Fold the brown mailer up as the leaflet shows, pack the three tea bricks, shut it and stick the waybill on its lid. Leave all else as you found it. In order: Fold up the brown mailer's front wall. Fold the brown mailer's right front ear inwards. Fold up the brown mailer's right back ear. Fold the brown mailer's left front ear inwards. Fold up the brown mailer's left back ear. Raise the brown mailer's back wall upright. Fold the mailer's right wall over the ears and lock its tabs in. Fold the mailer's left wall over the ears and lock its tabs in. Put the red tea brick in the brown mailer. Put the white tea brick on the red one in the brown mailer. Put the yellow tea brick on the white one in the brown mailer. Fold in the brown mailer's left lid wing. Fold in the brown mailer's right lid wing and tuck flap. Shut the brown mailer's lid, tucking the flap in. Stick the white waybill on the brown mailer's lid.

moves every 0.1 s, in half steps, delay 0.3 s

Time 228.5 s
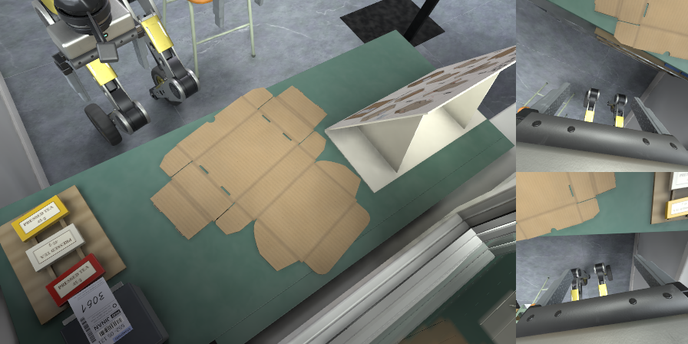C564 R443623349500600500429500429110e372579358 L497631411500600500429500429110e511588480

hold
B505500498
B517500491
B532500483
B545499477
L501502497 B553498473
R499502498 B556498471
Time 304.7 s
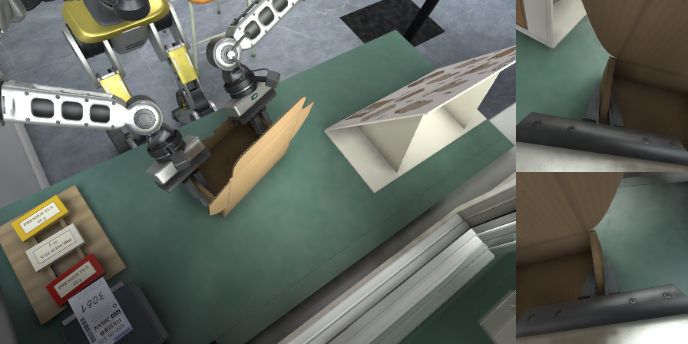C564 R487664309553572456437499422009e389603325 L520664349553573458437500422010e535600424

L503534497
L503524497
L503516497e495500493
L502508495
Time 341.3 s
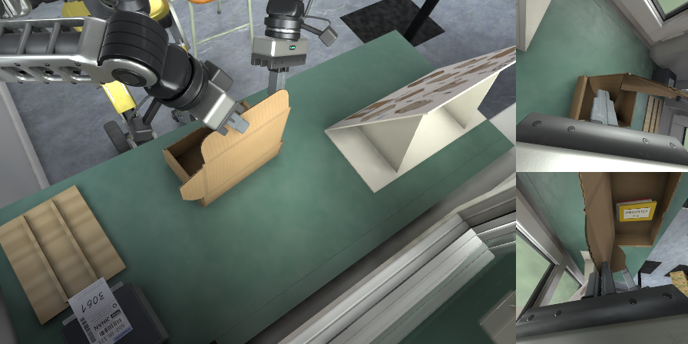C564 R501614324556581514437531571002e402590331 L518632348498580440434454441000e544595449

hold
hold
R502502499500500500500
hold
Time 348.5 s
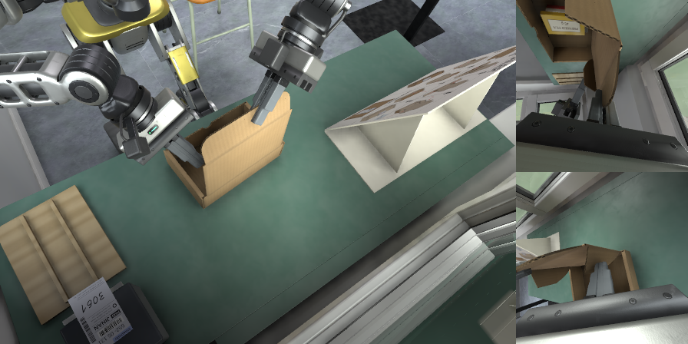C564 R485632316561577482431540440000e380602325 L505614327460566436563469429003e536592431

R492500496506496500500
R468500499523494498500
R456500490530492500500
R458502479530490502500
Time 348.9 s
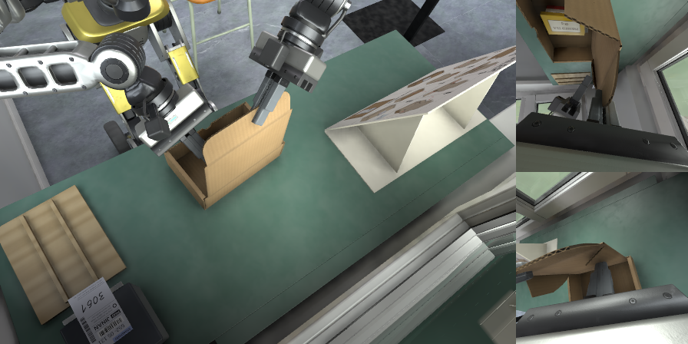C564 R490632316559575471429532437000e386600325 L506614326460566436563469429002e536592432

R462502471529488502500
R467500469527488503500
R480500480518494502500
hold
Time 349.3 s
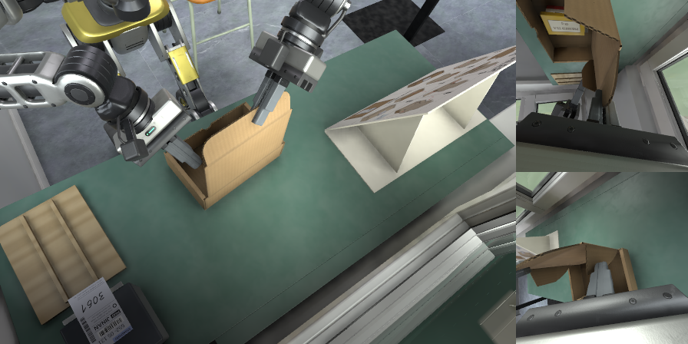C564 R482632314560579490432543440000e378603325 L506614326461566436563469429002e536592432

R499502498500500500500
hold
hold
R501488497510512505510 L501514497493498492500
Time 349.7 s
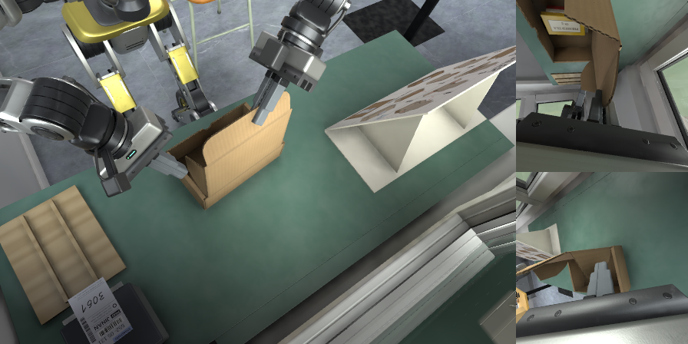C564 R477632310559580503435550443000e376606325 L506614326460566436563469429002e536592432

R499474496521524510507e516474503 L500514500483498483500
R499468496523528511500 L499514503479498478500
R498470494523528511505 L497514503479498478500
R498470494524528513500 L495514504479498478500
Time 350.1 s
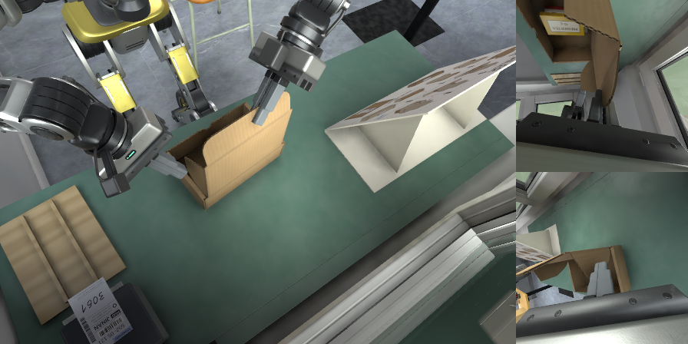C564 R477631310558581503432551447000e377605325 L506614326462565434563466430002e537592433

R496470495524528513500 L496514506479498478500
R496470495523528511503 L494516507480500480500
R498470494523528511505 L496516506480500480500
R499470496523526511500 L494516507480500480500e498480518
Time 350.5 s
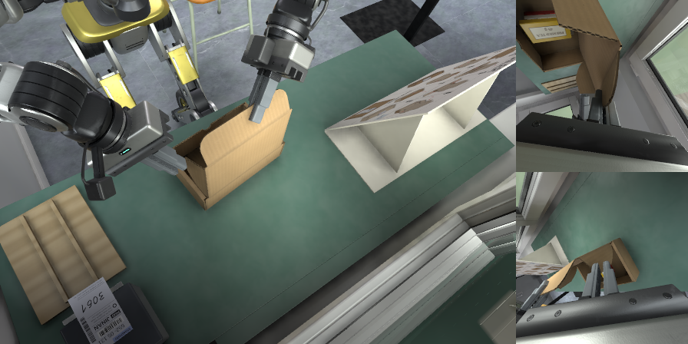C564 R476624309552585506419552472007e382599326 L505614327472558423556445438002e539590439

R499470498523526511504 L494516507480500480500
R504474499523528511500 L494516507480500480500e508510510
R510478503523528511504 L494518507480502480500e519542506
R515482507523528511500 L494518507480502480500e522558501
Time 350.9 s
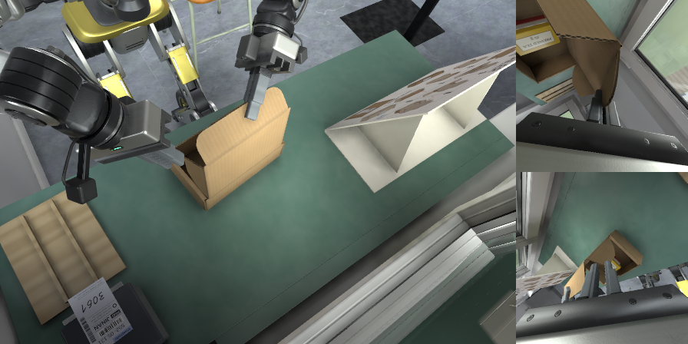C564 R475617308547588511412547499012e387594327 L503615329481548414547427449002e539587444

R519486512523528511505 L495516504480502482500e523574498
R525490516523528511500 L497516503480502482500e520580497
R530494519523528511505 L498516501480502480500e513574495
R533496520523528511500 L498516501480502480500e511568500
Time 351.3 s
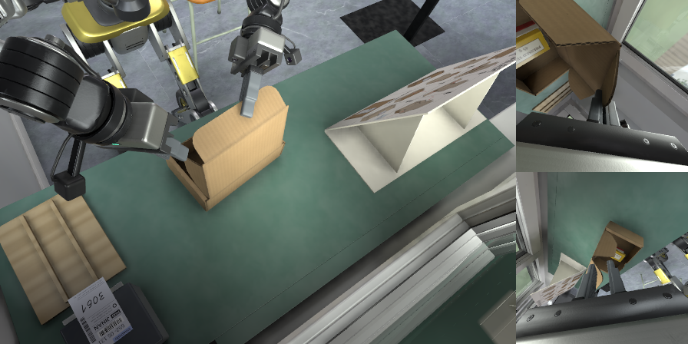C564 R477612309543589517411538525020e394591329 L502617331488535407534413463002e542593445

R534498522523528511506 L498516501480502482500e506568500
R534498522523528511500 L498514501480502482500
R535496521523526511505 L500514500480502480500e497572499
R535494519523526511500 L499514498480502480500e497576503
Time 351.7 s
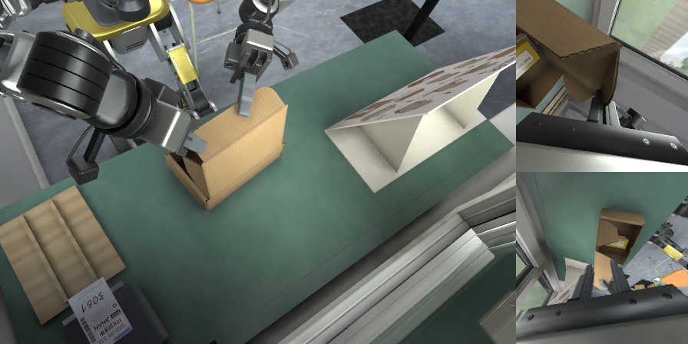C564 R483610313540588524417524550030e402589331 L501618332492520402520404478002e546609445

R534500524523526511500 L501514497480500482500e492568501
R537528527513516506500 L500512500490500489500e495540504
R539552531
R525550521500502500500
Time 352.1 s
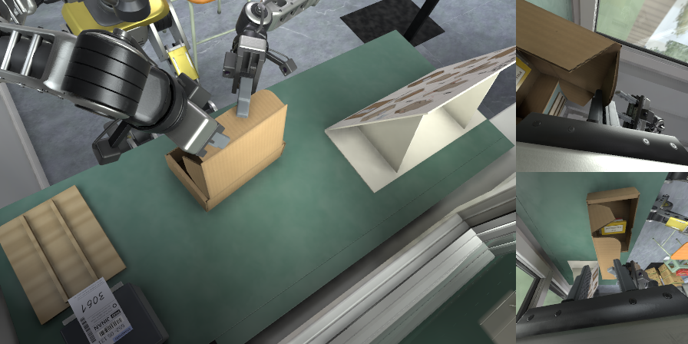C564 R491609318538587532428506569041e412588335 L501620332494505400505400495002e546625445

R508530505 L501508497502500499522
R499514498
L501506497
hold
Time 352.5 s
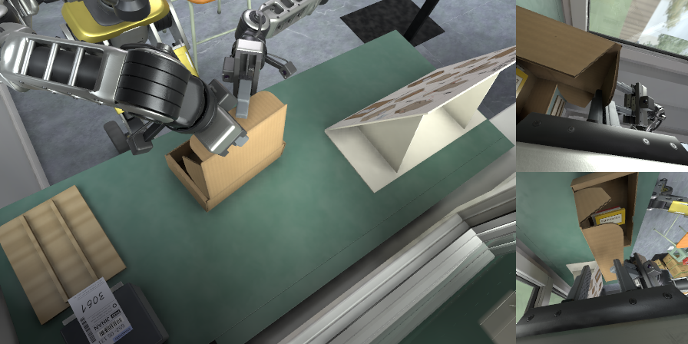C564 R498617324538586534433500574041e415591334 L500620332494500400500400500002e545630445

hold
hold
L503500544e506520540
R500506500 L510500586e507538578
R496514506 L529496585e508528593
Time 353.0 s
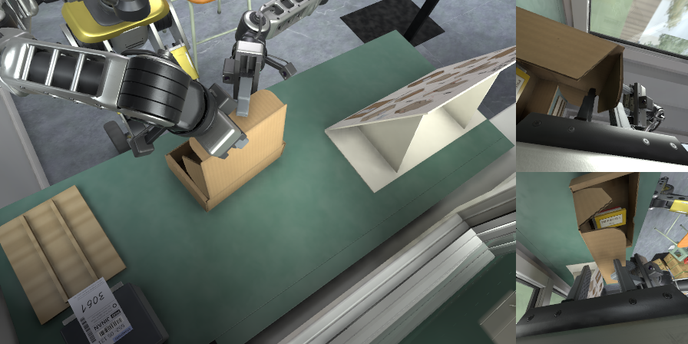C564 R498618324538586534433500574041e414592334 L501621332494500400499400500024e545630445

R489522510500498500494 L545494565e504510588
R488530513497498499500 L550492556e502500587
R486532514495500498492 L552492555e497494586
R485534516 L552492555
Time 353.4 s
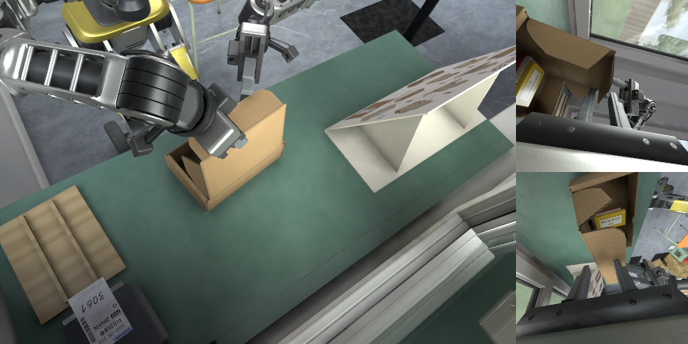C564 R497619324538586534433500574041e413593333 L503621345494501400499400499024e546635459

R485536516497500497500 L548494551
R485536516494498496500 L531496531
R483534517492500495496
R483536517486500490500e450502491
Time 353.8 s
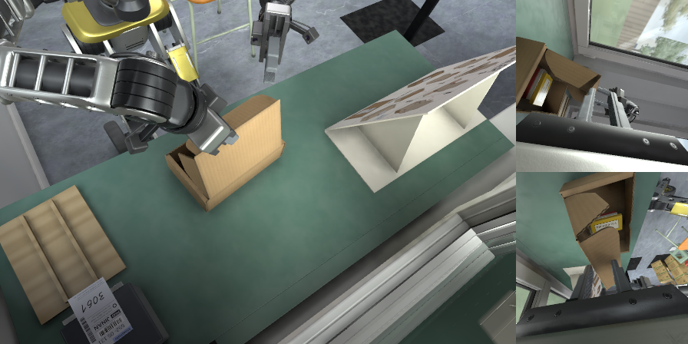C564 R494624328540586533433502574033e405595330 L514619358494501400499400499024e546633478

R481538518482500485500
R480542520477500483500
R479544518474500482500
R482538515473500478500
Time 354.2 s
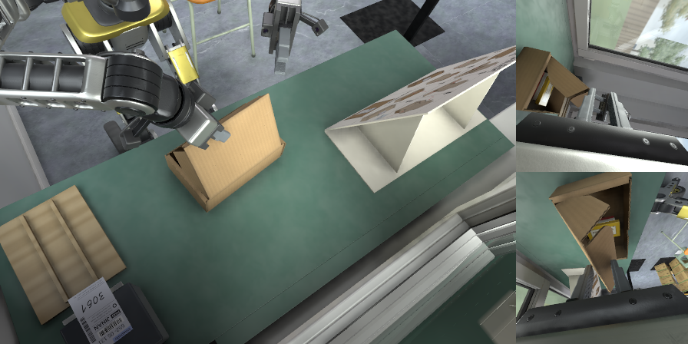C564 R491629331546585527434512574032e395596327 L518618362494501400499400499024e545630484

R485538512473500478500
R487540511473500478500
R489540510472500476500
R488540509472500476500
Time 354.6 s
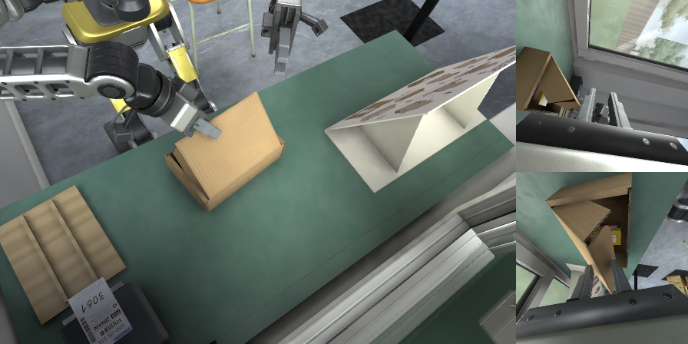C564 R487636336559580512438536570032e382598326 L518618362494501400499400500024e545630484

R492538507475500479500
R496524506484498487500
hold
hold
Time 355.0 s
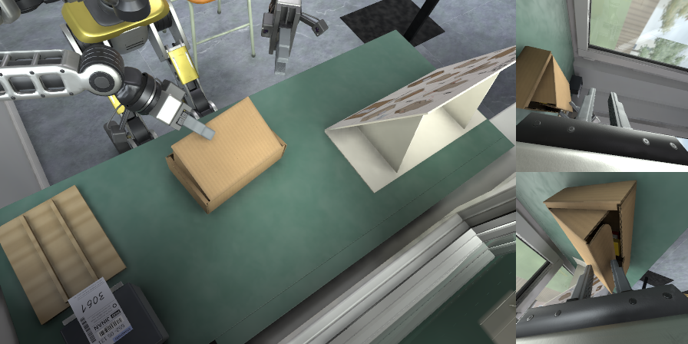C564 R484644338573569496447560559032e373602326 L518618362494501400499400499024e545630484

hold
R500502500511500513504
R500500500523500521509e520472501
R498502501529500526500
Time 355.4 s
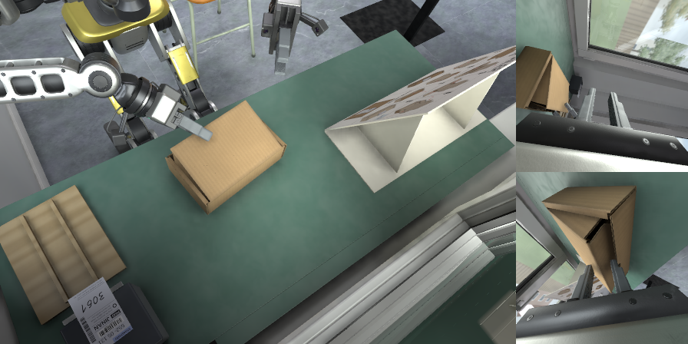C564 R483647339577563492450567555031e371605326 L518618362494501400499400499024e545630484

R497500503529500526507
R494502507528500524500
R493502511528500524510
R491506512529500526500
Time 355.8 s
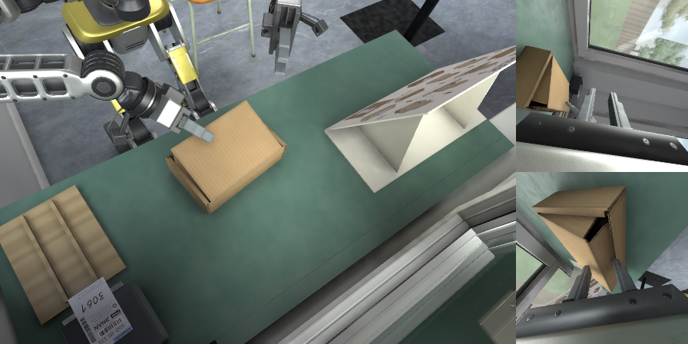C564 R483647339568573501443553563041e375601326 L518618362494501400499400500024e545630484

R491508512526500525506
R491514512523500521500
R493518509519500517500
R495520504512500510500
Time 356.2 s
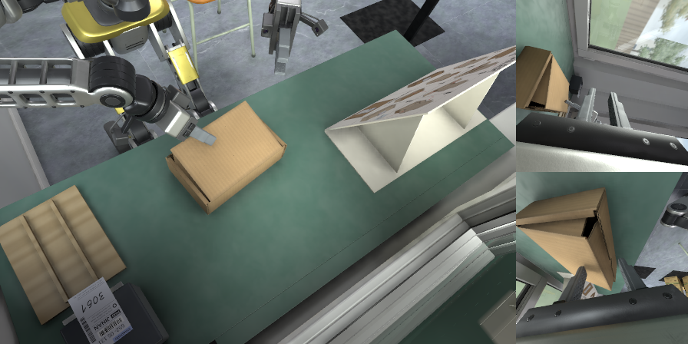C564 R482647341553583518435527571058e380600325 L518618362494501400499400499024e545630484

R498520501507500506500
R500516500
R500512500
hold
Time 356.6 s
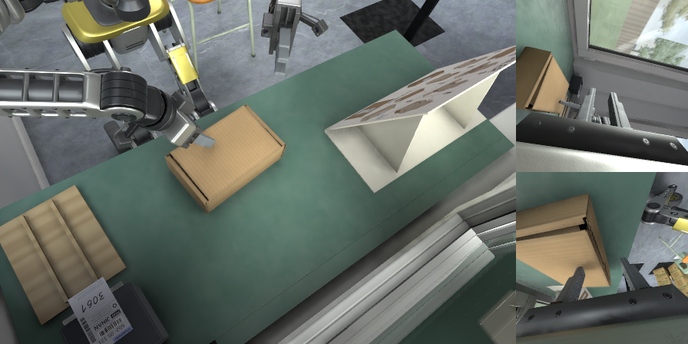C564 R480650342543585529433509574065e384602325 L518618362494501400499400499024e545630484

hold
hold
R489482483494502502497e493478505 L500504494515502501497
R479460465486506503495e484466508 L500506489530502500495
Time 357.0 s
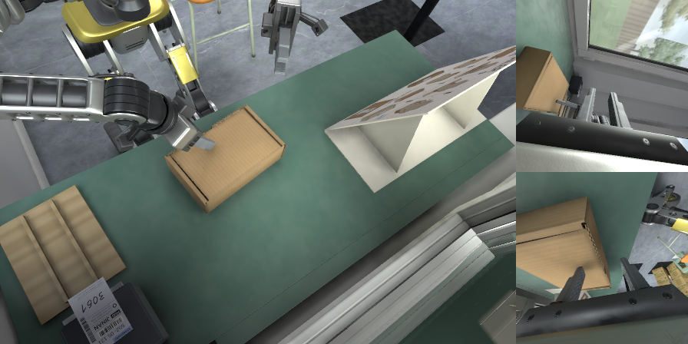C564 R480652342542585530433507574064e385603325 L518618362494501400499400500024e545630484

R471460451478510504500 L500504489533502498500
R469480443474512505496 L498508490535504498500
R469492439472514506500 L498508490535504498500
R469498439470514507497 L497506491536504500496
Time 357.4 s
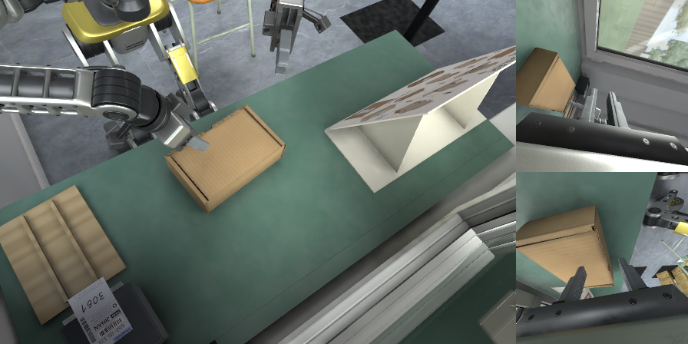C564 R477647337542588522435512575059e383599325 L518619360493514401499401486019e546624482

R469500439470512507500 L497506491536504500500e504464458
R469498439472512506497 L497506491535504498500
R467498440472514506500e481484507 L497506492535504498500
R467496440470514507497 L500506494536502500496
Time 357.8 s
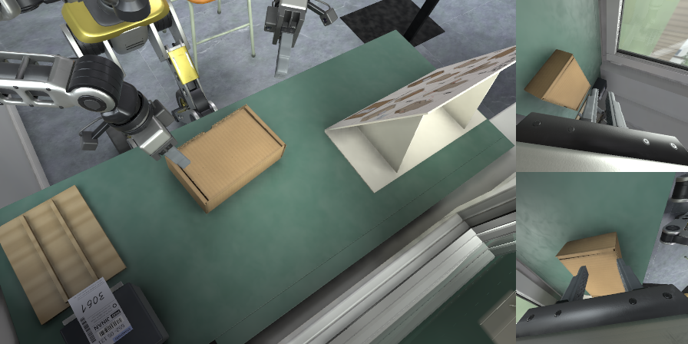C564 R471646324539592499442526577052e377595327 L518620358490540409497408460015e548617475

R469496439470512505500 L500504494535502498500
R467498440470512507496 L499504492535504498500
R467496440470512507500 L498502494535504498500
R468496441472514506497 L498502494533502498497
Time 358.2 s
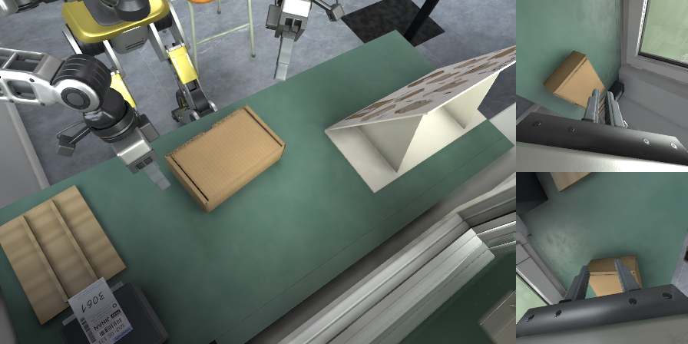C564 R464645311534591475448540576046e373593328 L518622357489563423495422437011e548609465

R468496441472514506500 L500504494533502498500
R467494440470512505497 L501504496535502498500
R465494440470512505500e491498503 L501502496535502498500
R466494442472514506497e497494503 L498500494535504498500
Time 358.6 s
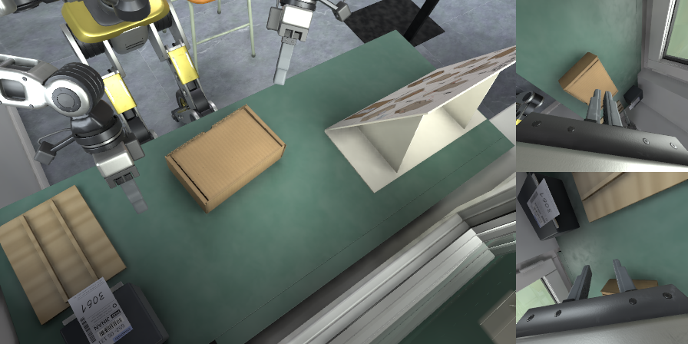C564 R457644298527584453453554570039e370592329 L517622355488581442492441419007e547603453

R468494441472514506500 L499500496535504498500
R466494442470514507496 L501500496533502498493
R466494442470512507500 L501500496533502498500
R470494447474512505500 L499500496533504497500
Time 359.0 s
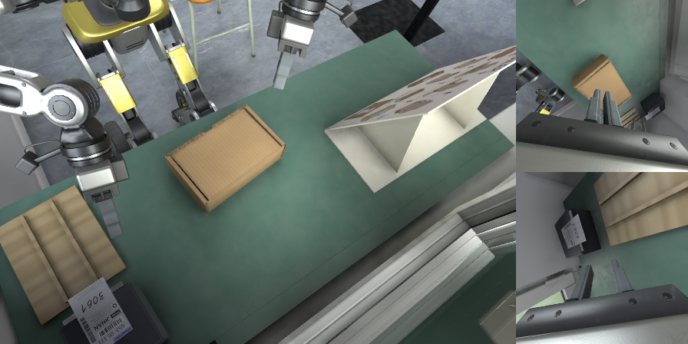C564 R449643284518573434457566561033e368592330 L517623354488593467489465407007e542597440

R479496467484508504500 L499500498521502499500
L500500500
hold
hold
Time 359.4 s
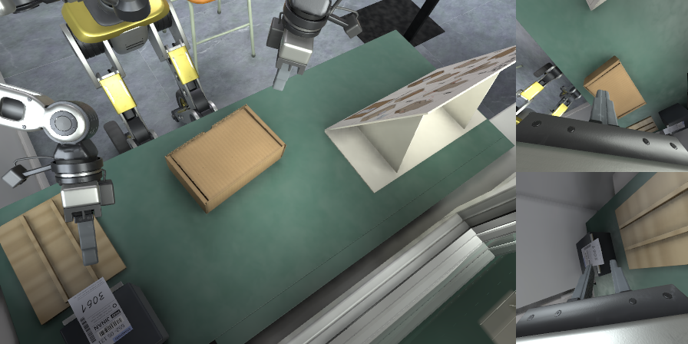C564 R443642273509559420460576551029e368594329 L517622353488599491487489401000e534593427

hold
hold
R507520472499500498500
R512536445499498498496
R510532445
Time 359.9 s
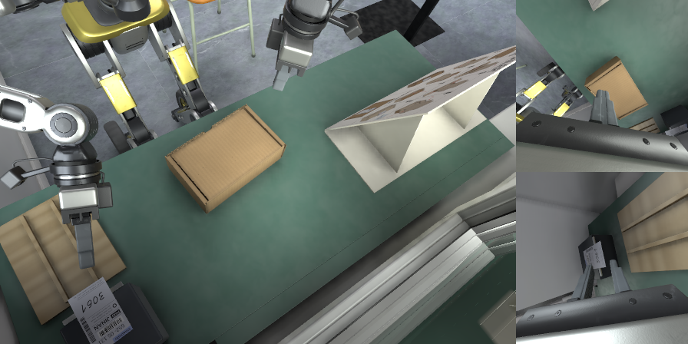C564 R442641272509558419459576550029e368594329 L517622354488599491487490401000e533593425

R508514463
R504506482
R502502495500500500487
R500492500
